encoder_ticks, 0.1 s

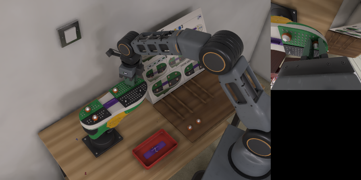R joints 4 34 84 0 62 170, 578 -35 225, 0 0 -100, 11 -99 0, 18. Torso joints 516. Camera 141 633 1118, 34 -54 -77, -85 -52 -1
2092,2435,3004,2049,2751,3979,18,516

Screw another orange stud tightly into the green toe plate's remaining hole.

2092,2435,3004,2049,2752,3976,33,516
